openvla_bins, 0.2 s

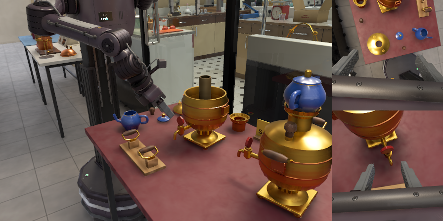R 0 2 896, 54 64 55, 44 34 -83, 50. L 85 -449 1207, 3 100 -4, -97 2 -25, 110. Base. Camera 540, -4 -92 -40

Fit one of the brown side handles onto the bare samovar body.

111 125 130 129 156 141 194 128 128 128 128 128 128 255 128 128 128
